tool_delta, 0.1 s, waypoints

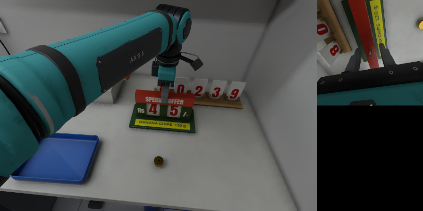R 36 373 448, 0 100 0, -8 0 -100, 44. Camera 497, 3 69 72, 100 -4 0

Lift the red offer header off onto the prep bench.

R500500513500500500500
